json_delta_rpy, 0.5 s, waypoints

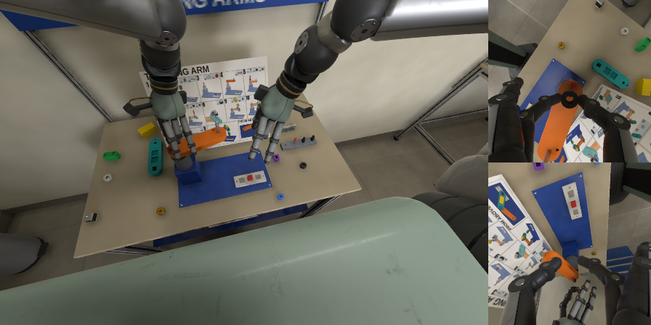R 430 -121 1111, 9 40 -91, -98 21 0, 23, tips 0 -22 144, 23 101 131, 0 19 146, -23 102 129. L 484 127 1086, -16 27 -95, 86 52 0, 23, tips 0 21 145, 23 -78 145, 0 -19 146, -23 -88 141. Base. Camera 120 -16 1487, 49 -11 -86, -22 -98 0

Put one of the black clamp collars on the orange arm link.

{"right": {"position": {"x": 0.4, "y": 0.2, "z": -0.1}, "rotation": {"roll": -0.1, "pitch": 0.0, "yaw": 0.0}, "thumb": {"thumb_x": 0.0, "thumb_y": 0.1, "thumb_z": 0.0}, "index": {"index_x": 0.0, "index_y": 2.3, "index_z": -2.3}, "middle": {"middle_x": 0.0, "middle_y": -0.3, "middle_z": 0.0}, "ring": {"ring_x": 0.0, "ring_y": -0.2, "ring_z": 0.1}}, "left": {"position": {"x": 0.7, "y": 1.8, "z": -0.4}, "grip": 0.06, "thumb": {"thumb_x": 0.0, "thumb_y": -6.9, "thumb_z": -2.0}, "index": {"index_x": 0.0, "index_y": -0.6, "index_z": -0.8}, "middle": {"middle_x": 0.0, "middle_y": 10.1, "middle_z": -3.1}, "ring": {"ring_x": 0.0, "ring_y": -1.3, "ring_z": -0.6}}, "base": {"forward": 0.1, "left": -0.1, "turn_left": 0.0}}
